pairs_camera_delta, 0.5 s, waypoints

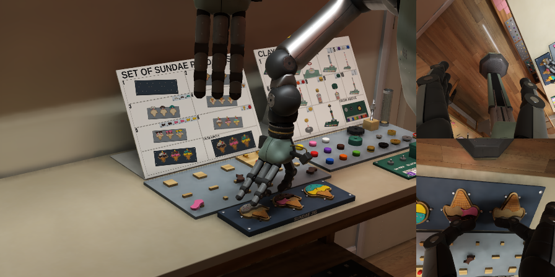R 158 132 1663, -7 95 30, -70 17 -70, 31, tips 0 -26 129, 23 102 130, 0 23 131, -23 100 131. L 15 -93 965, -3 93 36, 4 -35 93, 126, tips 0 76 145, 23 -74 147, 0 -74 147, -23 -74 147. Base. Camera 765, 4 -93 -36

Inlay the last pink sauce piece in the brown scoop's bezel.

R: position x=-71 y=-5 z=-1 rotation rx=-2.1 ry=-39.8 rz=-19.7 grip=-8 thumb thumb_x=+0 thumb_y=+3 thumb_z=-1 index index_x=+0 index_y=+1 index_z=+0 middle middle_x=+0 middle_y=-3 middle_z=-1 ring ring_x=+0 ring_y=+3 ring_z=-3 | L: position x=-1 y=+0 z=+0 rotation rx=+0.0 ry=+0.0 rz=+0.0 | base forward=+0 left=+0 turn_left=+0.0
